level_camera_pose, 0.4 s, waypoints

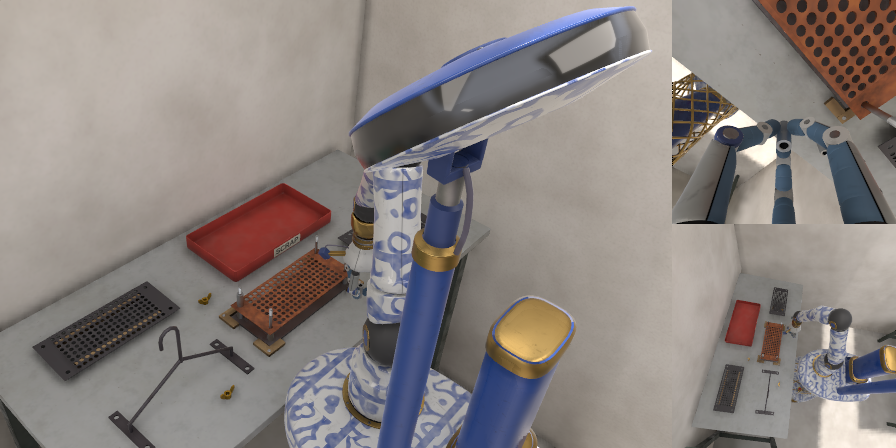R 128 1050 1096, 0 100 -1, 44 1 90, 11, tips 0 -13 146, 12 6 145, -12 7 146. Base. Camera 1130, 4 61 79, 100 -7 0
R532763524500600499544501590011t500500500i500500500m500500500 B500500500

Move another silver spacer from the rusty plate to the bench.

R534777525500600500544500590000t500505498i492496496m509495495
